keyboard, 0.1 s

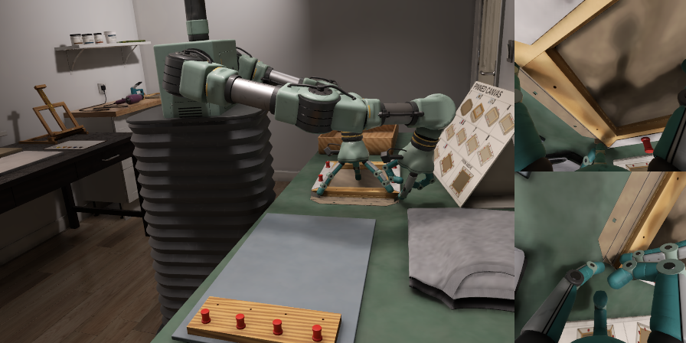R 348 410 1036, -21 93 28, 32 -21 92, 10, tips 0 -1 147, 17 10 108, -16 10 108. L 253 436 1153, 3 99 -12, 29 11 95, 142, tips 0 109 127, 96 -55 129, -95 -55 129. Base. Camera 441, -2 29 96, 100 8 0

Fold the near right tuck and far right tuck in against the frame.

R> f2 w2
